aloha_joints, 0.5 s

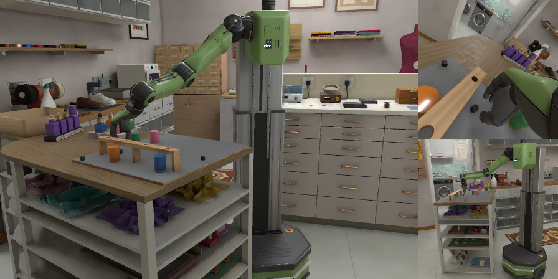R joints 27 46 48 -92 97, 386 -662 936, -5 -3 -100, -57 -82 5, 27, tips 15 26 124, 23 68 126, 6 68 125, -10 41 66. Torso joints 825. Base. Camera 1753 -463 1260, -97 10 -24, 11 99 -2
[0.474, 0.794, 0.843, -1.606, 1.689, 0.29, 0.015, 0.026, 0.124, 0.023, 0.068, 0.126, 0.006, 0.068, 0.125, -0.010, 0.041, 0.066, 0.825, 0.000, 0.000, 0.000]

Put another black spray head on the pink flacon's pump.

[0.530, 0.772, 0.698, -1.458, 1.667, 0.29, 0.015, 0.026, 0.124, 0.023, 0.068, 0.126, 0.006, 0.068, 0.125, -0.010, 0.041, 0.066, 0.825, 0.000, 0.000, 0.000]
